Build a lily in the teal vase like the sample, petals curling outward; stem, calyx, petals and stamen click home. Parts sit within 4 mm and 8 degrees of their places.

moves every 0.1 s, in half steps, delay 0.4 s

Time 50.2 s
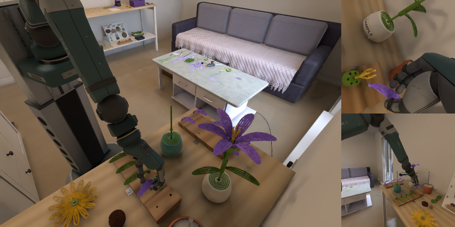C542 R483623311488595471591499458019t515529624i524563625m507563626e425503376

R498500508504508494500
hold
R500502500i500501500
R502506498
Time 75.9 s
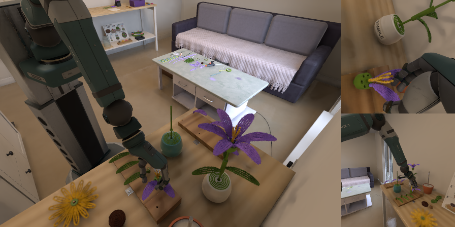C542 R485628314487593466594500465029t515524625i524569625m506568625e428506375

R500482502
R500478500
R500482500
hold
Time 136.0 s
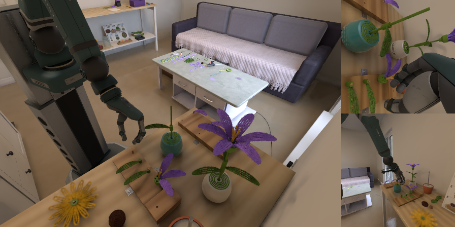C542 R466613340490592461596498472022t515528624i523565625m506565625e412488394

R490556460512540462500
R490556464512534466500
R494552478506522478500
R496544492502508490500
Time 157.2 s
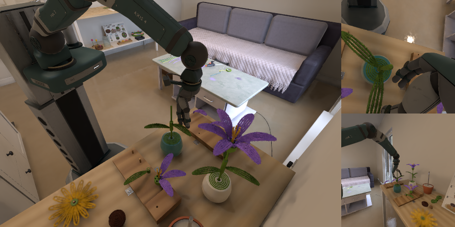C542 R512609360509581442483558579046t515517624i524577625m507578625e443512399

R500496500
hold
hold
R496490496498510496500t500512500i500488500m500488500
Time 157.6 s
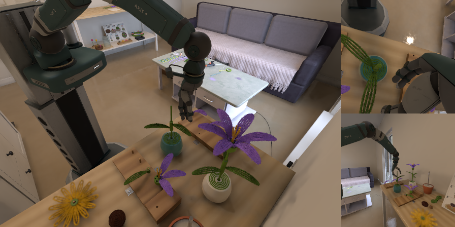C542 R514604361509581442482559579046t515517624i524577625m507578625e442510400

R492480492496522492500
R486462484494540484500t500503500i499499500m499499500
R480450478492554478500t501510498i499496499m499496499
R476440474494564474500t500502499i500497499m500498499
R474436472496568472500t501511497i499491498m500491498
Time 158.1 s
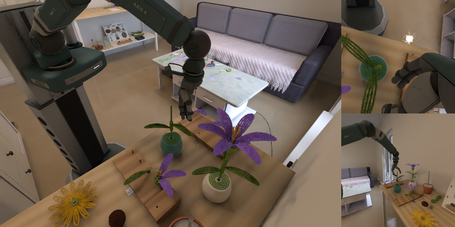C542 R513602360507580440489560579029t515525624i524568626m507569625e441508400

R474434472498570470500t502517495i499489498m500490497
R474436470500570468500t500497501i500501501m500500501
R474444468502568468500t500499501i500501501m500500501
R472458466504566466500t499489503i501506501m500505502
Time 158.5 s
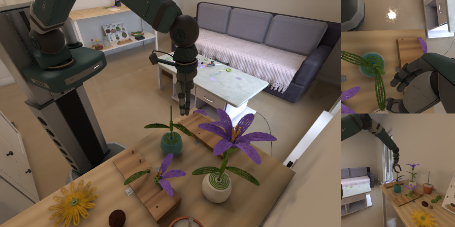C542 R508591355494577437533561572018t515531623i523564624m506565624e431498401

R468480462506566466500t499494502i501503501
R464504458506564466500
R462530456508562466500
R462550456508558466500
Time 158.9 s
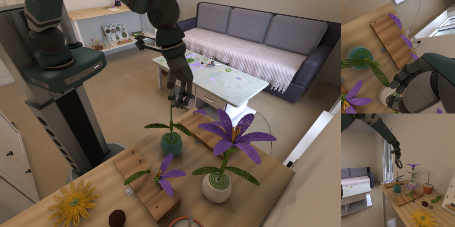C542 R502579349483581444576547545014t516534623i523562625m506563624e420489403

R462568454508556466500
R458580452508552466500
R456588452508552466500
R456590452508550464500
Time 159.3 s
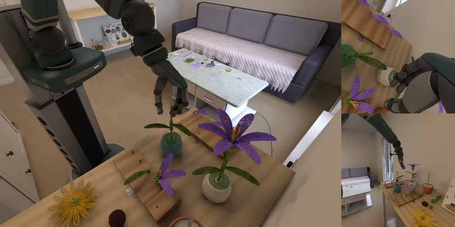C542 R495584340481588457597524507022t515528624i524565626m506565625e414486401

R456590452508550464500
R454592452508548462500
R454594450508548460500
R454592452506546460500
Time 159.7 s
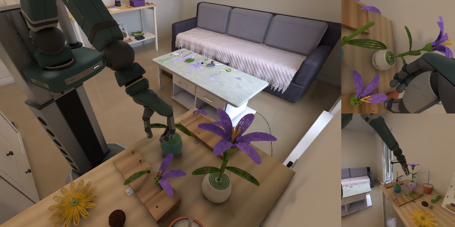C542 R487602331490594469596501470022t515528624i524565626m506565625e415490394

R454592454506542460500
R458588460506536464500
R474574474504524478500
R488554488
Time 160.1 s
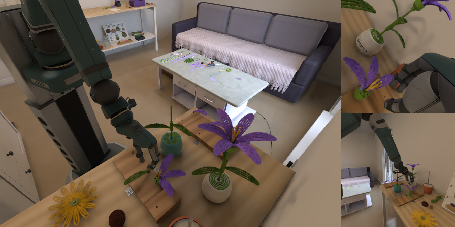C542 R479621321507597476577479439022t515528624i524565626m506565625e420500382

R496528496498502498500
R496510500
R484500512500504494500
R470498528500508488500
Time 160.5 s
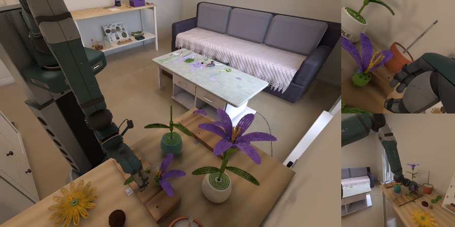C542 R474636316519595477560470426022t515528624i524565626m506565625e423512372

R458498548498512480500
R455500562498512472500
R467502572498510466500
R483502578498506464500
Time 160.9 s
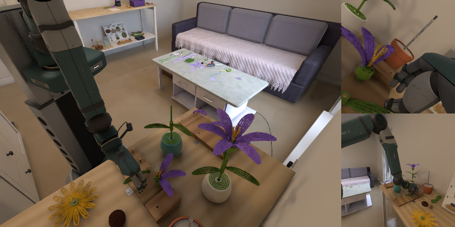C542 R471637318523594476556467424022t515528624i524565626m506565625e423513371

R505500578500502464500
R523502572502498464500
R535502558502496466500
R540504542502494472500
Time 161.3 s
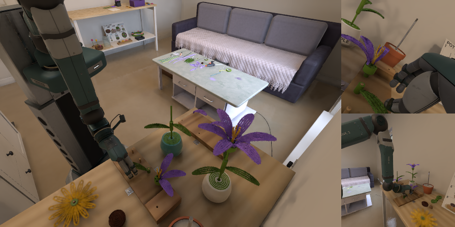C542 R464637332541587472542455421022t515528624i524565626m506565625e425517370

R540502526502494478500
R534502516502496482500
R530502508502498484500
R524502506502498488500
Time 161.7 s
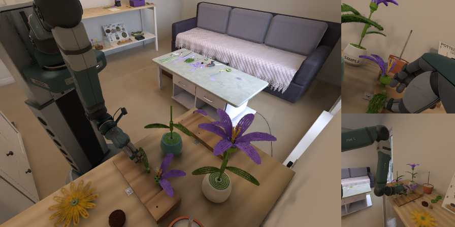C542 R472637345562574475532447422022t515528624i524565626m506565625e433525372

hold
hold
R492492502
R484482504500502500500
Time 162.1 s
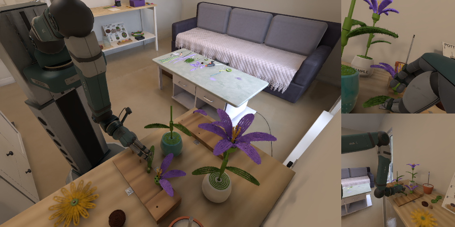C542 R477637346569568477528445421022t515528624i524565626m506565625e437530373

R484474504
R490472502
R496482502
R500492500
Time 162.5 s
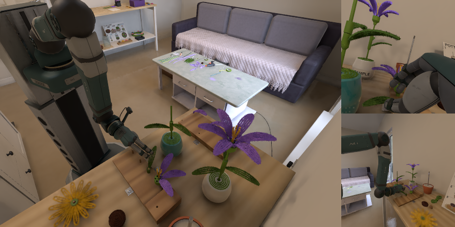C542 R476635347570568477527445421022t515528624i524565626m506565625e437529373

hold
hold
R498500504494498508500
R494500508486494518500
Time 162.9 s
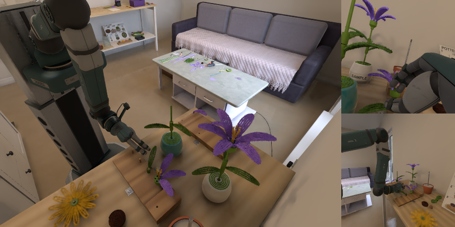C542 R475631347570568477527445421022t515528624i524565626m506565625e435525374

R490500514474488534500
R488502518464482546500
R488502522458478552500
R490502522455474554500
R492504520455472556500
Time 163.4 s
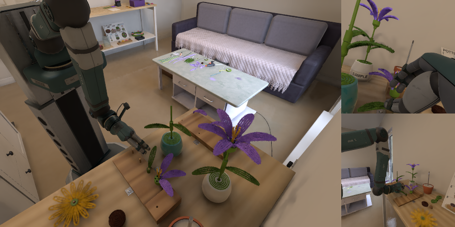C542 R474631348564572474534442426022t515528624i524565626m506565625e435522375

R496506516455470556500
R498506512455468554500
R500508510454468552500
R502508508454466550500
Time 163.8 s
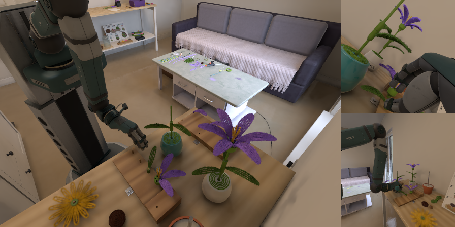C542 R471632352541581458566442452022t515528624i524565626m506565625e434517379

R504508508454464550500
R504508506454464550500
R502508506456462550500
R500508506456462550500
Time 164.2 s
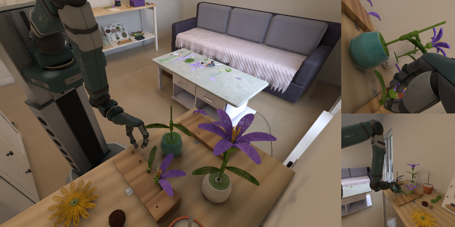C542 R469633354522576439592462487022t515528624i524565626m506565625e435514383

R498508506456460548500
R498510506454460546500
R498510506454458546500
R498510504456458546500
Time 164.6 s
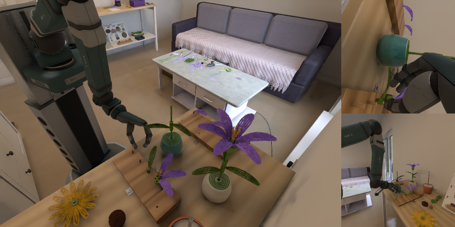C542 R470635354516559421598498519022t515528624i524565626m506565625e436512386

R498510502456458546500
R500510500456456546500
R502508496456456544500
R506508492458456544500
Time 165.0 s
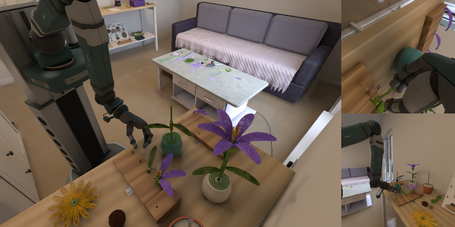C542 R470636355525538411583539540022t515528624i524565626m506565625e438513387

R510508486458454544500
R514506484460454542500
R514506482464458540500
R512504484472466530500
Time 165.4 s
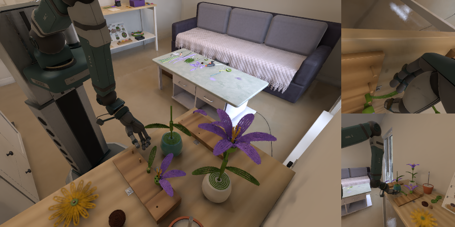C542 R471637355544520413551574543022t515528624i524565626m506565625e438514387

R508502488480478520500
R504500494490488510500
hold
hold
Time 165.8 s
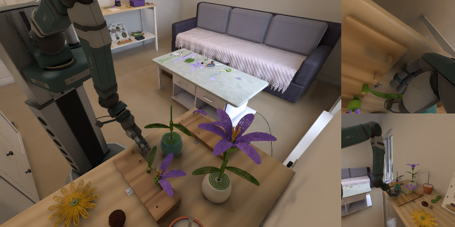C542 R474638352565513425514594530022t515528624i524565626m506565625e438514386

R508504490
R516508480
R522510476500502502500
R520508478
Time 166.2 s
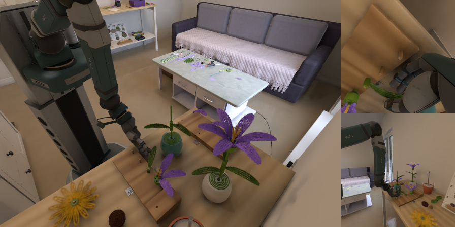C542 R475638351570513430506597524022t515528624i524565626m506565625e437514385

R512504486
R504502496
hold
hold
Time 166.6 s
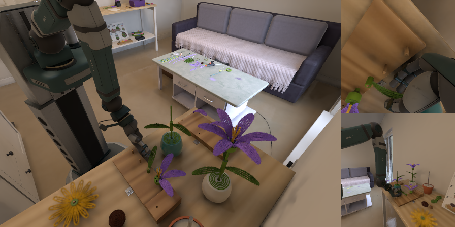C542 R479640347569513429506597524022t515528624i524565626m506565625e438516384

Rt500506500i500494500m500496500
hold
Rt500506500i500493500m500495500
Rt500505500i500493500m500495500
Rt500505500i500493499m500496500
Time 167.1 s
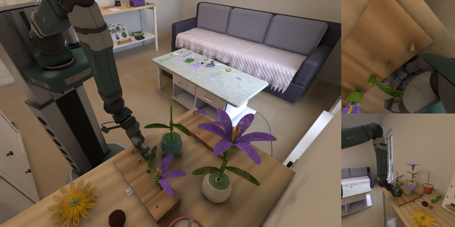C542 R480640346569514429506597524021t515529624i524565626m506565625e438516384

Rt500505500i499496499m500495500
Rt500503500i499499499m500495500
Rt500500499m500495500
Rt500504498i499496499m500499499
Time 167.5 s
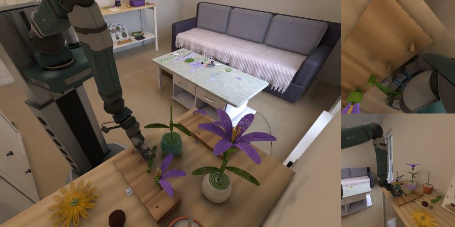C542 R480640346569514429506597524007t515536625i525557626m506559625e438516384

Rt501509497i499494498m500498498
Rt501514496i499492498m500496497
hold
hold
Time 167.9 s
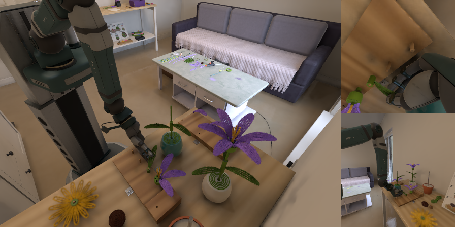C542 R480640347569514429506597524003t515537624i524556626m506555626e438516384

Ri498493497
Rm499495498
hold
hold
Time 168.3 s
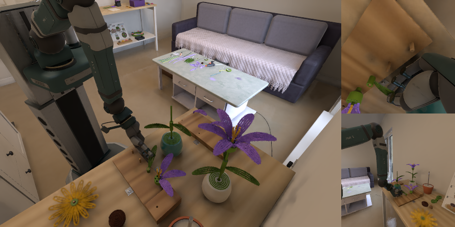C542 R480640347569514429506597524001t515539624i525555626m507555625e438516384

R500488498
R500478498
R498470498
R496468492500502500500
R484462474500508500500
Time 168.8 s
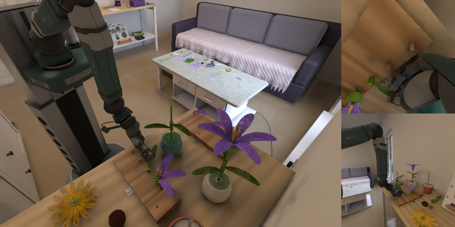C542 R480639346569514429506597524000t515539624i524555626m506555625e437515384

R474452456500512500500
R474422458500510500500
R484390472500506500500
R492370488
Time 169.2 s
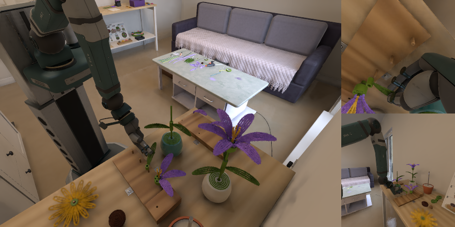C542 R479633344568514428506597524000t515540624i524554625m506555625e433509385

R496368496500502500500
R500368498
R504372506500498500500
R518382528502494498500
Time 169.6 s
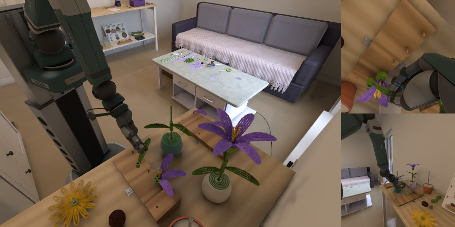C542 R475612338564514424507597524000t515540624i524554625m506555625e419493392

R531398554504490498500
R545430578506486498500
R553462595508484498500
R559486603510482498500
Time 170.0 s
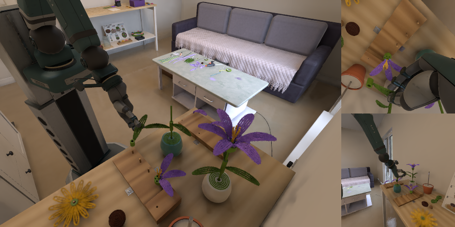C542 R476586341565514425507597525000t515540624i524554625m506555625e401479408

R563498605510482498500
R561506595508482498500
R555514577506486498500
R544522544504490500500
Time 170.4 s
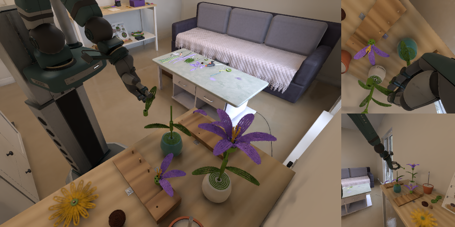C542 R486576359573517434505595531000t515540624i524554625m506555625e394476417

R530524514502496500500
R516516500
R506508502
hold
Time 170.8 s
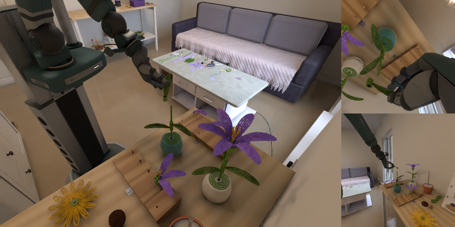C542 R497578373579520442503593536000t515540624i524554625m506555625e399477419

hold
R502506500
R502510500t502510496m500495497
R502512502
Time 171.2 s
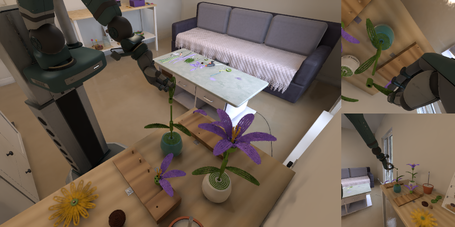C542 R499580373579520442503593536000t515540624i524554625m506555625e402478418

R502512502
hold
hold
hold
